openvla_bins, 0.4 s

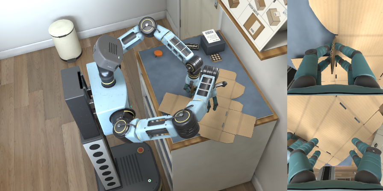R 324 33 1578, 10 61 79, 26 75 -61, 79, tips 19 -48 131, 19 48 131, -19 47 132, -19 -48 131. L 275 -25 1732, 9 61 79, 91 26 -31, 0, tips 19 4 130, 19 -8 130, -19 -8 130, -19 5 130. Base. Camera 1422, -10 -61 -78

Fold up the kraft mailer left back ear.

114 116 141 128 128 128 181 128 128 128 128 128 128 128 128 128 128 128 128 142 113 138 133 163 173 0 128 128 128 128 128 128 128 128 128 128 128 128 128 128 128
